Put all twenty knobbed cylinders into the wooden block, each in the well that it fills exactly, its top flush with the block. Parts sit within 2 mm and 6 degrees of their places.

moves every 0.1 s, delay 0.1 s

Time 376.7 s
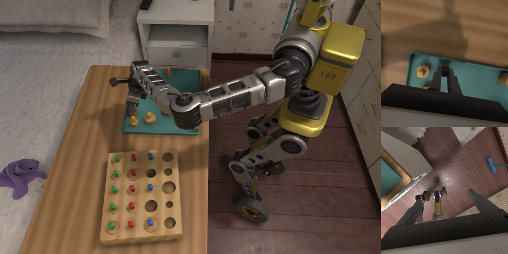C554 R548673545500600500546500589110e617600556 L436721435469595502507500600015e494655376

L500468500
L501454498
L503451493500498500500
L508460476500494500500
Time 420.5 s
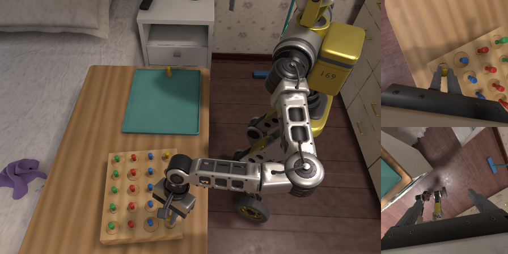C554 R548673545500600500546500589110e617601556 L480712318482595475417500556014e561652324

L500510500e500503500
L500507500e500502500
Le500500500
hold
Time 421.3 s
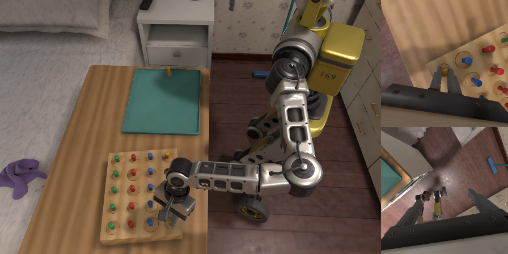C554 R548673545500600500546500589110e617601556 L480716318482595474417500556014e560652324

hold
hold
L500497500
L500486502
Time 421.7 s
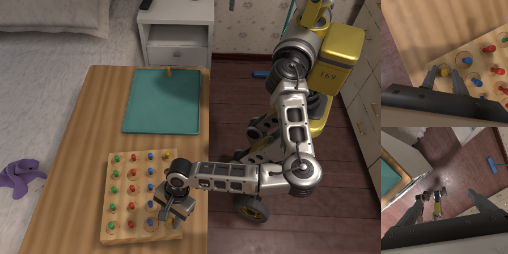C554 R548673545500600500546500589110e617601556 L480717318482595474417500556036e560652324

L500475508500502500500
L498476526500507500500e501500500
L496484544500511500500e496501500
L495493555500514500500e488499501
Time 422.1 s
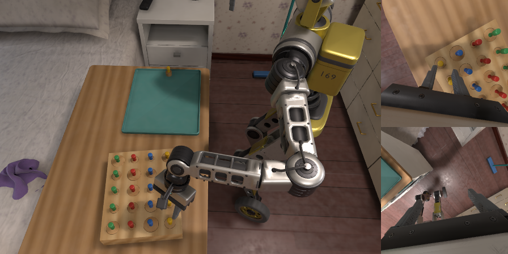C554 R548673545500600500546500589110e617601556 L480708325481595476421500562036e561652324

L496498557500514499500e484498501
L496500557500514500500e480497502
L496501557500515500500e476496503
L496500557500515500500e473496504
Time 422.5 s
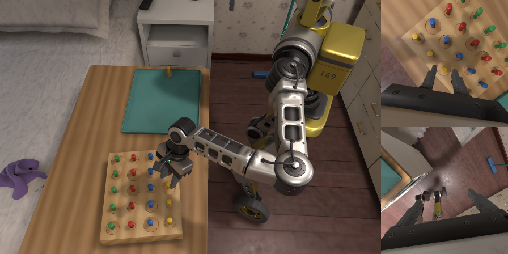C554 R548673545500600500546500589110e617601556 L478707349476595480436500577036e555651324

L496500557501515500500e467496508
L495500557501514500500
L496500557501514500500
L496500557500515500500
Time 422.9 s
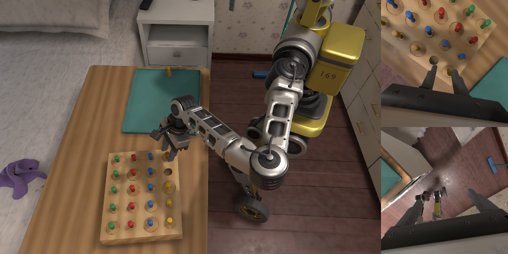C554 R548673545500600500546500589110e617601556 L476707373472595486454500589036e541649327

L496500558500515500500
L496500558500515500500
L497500557501515499500
L496500557501514499500e460492533
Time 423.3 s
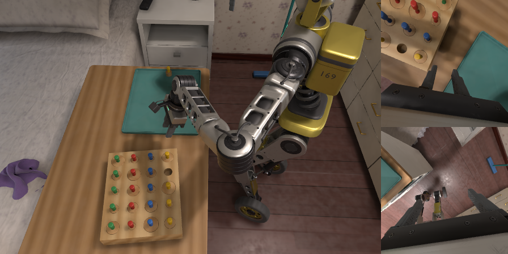C554 R547673545500600500546500589110e617601556 L475707398470595491474501597036e523646336

L496500557501514500500e461491536
L496499558500515501500e463491541
L497500558500515500500
L497500557501515500500
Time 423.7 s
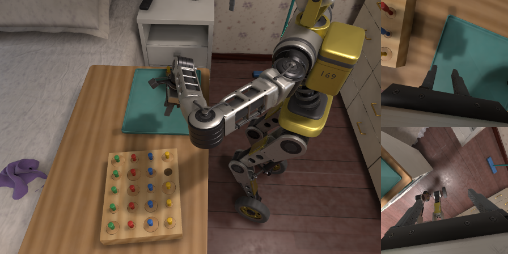C554 R548673545500600500546500589110e617601556 L473707422469595498495501600036e506642351

L497500557501514500500
L497500557500514500500
L497500558500515500500
L497499557501515500500
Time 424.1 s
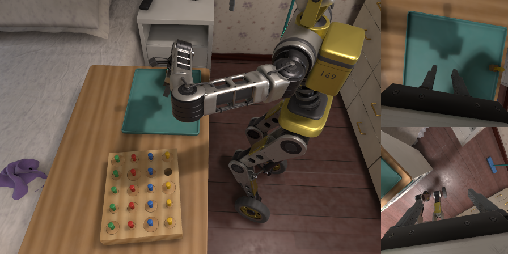C554 R547673545500600500546500589110e617601556 L472707447470595504517501599036e495641371

L497500557501515500500e490497547
L497500557501515500500e493498548
L497500557500514501500
L497502556500514500500
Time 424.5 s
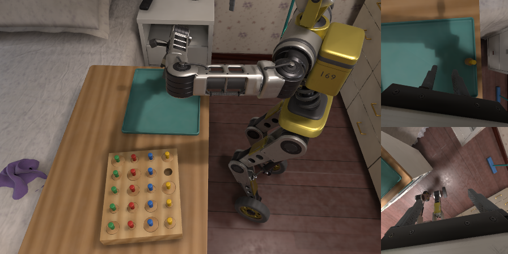C554 R548673545500600500546500589110e617601556 L471707471472595511538500593036e490641392

L497505555501514500500
L498514544501511500500
L499521530500508501500
L498518514500504501500
